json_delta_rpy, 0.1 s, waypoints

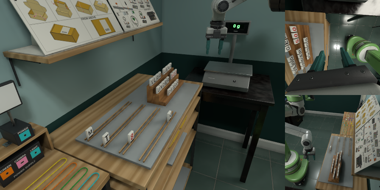R 514 -398 254, 0 0 -100, -99 -12 0, 50. Base. Camera 511 656 520, 33 -83 -46, -94 -35 -4

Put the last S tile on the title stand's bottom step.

{"arm": {"position": {"x": -2.0, "y": -0.6, "z": 1.0}, "rotation": {"roll": 0.1, "pitch": 0.2, "yaw": -0.5}}, "base": {"forward": 0.1, "left": -0.4, "turn_left": 0.0}}
